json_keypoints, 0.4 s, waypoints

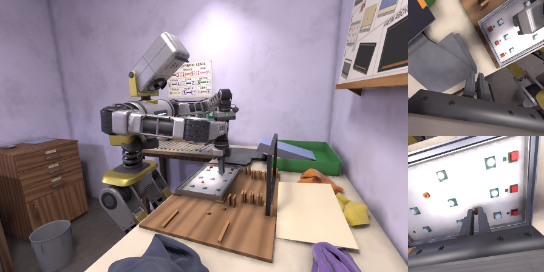R 366 75 46, 0 0 -100, 11 99 0, 10. L 350 270 194, 0 1 -100, -78 -63 0, 7. Base. Camera 550 -805 401, -28 94 -20, 96 28 -4
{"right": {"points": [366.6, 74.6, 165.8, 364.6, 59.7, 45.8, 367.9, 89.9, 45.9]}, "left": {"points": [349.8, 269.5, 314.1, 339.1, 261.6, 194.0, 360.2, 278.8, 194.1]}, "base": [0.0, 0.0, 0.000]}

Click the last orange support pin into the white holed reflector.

{"right": {"points": [366.4, 74.5, 146.6, 365.1, 64.5, 26.6, 367.2, 84.8, 26.6]}, "left": {"points": [349.9, 269.5, 314.3, 338.7, 261.1, 194.2, 360.8, 279.2, 194.3]}}
